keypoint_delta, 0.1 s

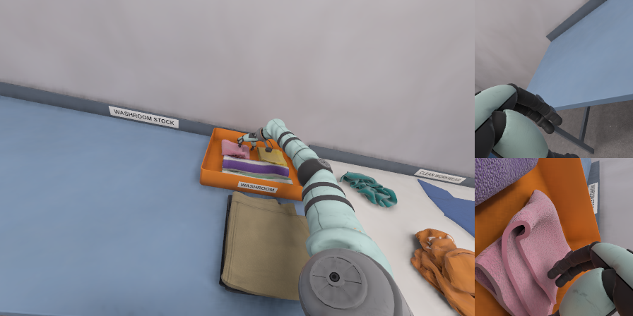R 132 407 707, 5 90 43, -98 -4 20, 50, tips 13 8 105, 18 70 106, 3 71 105. L -535 234 -123, -12 98 13, 68 18 -71, 36, tips 13 -15 105, 17 -63 105, 3 -63 105. Base. Head -46 23. Camera 1247, 12 56 82, 98 -21 0

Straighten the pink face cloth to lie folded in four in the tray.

R499500500506500499497501501t500500500i500500500m500500500 L500500500503501496497499502t500500501i500500500m500500500 B500500500
